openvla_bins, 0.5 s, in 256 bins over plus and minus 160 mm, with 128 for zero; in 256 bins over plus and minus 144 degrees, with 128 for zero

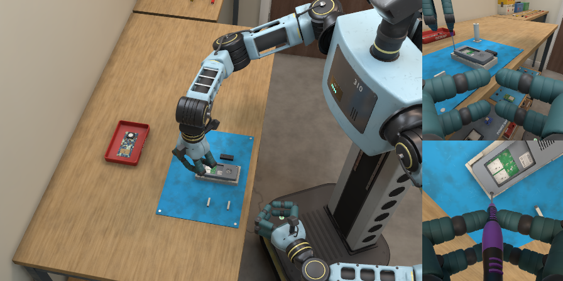R -47 71 1292, -1 63 77, 72 54 -44, 3, tips 18 -10 107, 19 9 107, -19 5 109, -19 -4 109. L 147 169 1213, -42 -64 65, 91 -33 26, 3, tips 19 10 109, 19 -10 109, -19 -10 109, -19 10 109. Base. Camera 1135, 0 -62 -79

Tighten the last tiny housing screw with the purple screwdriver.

125 123 131 128 143 147 0 128 128 128 128 128 128 128 128 128 128 128 128 128 128 128 128 128 128 7 128 128 128 128 128 128 128 128 128 128 128 128 128 128 128
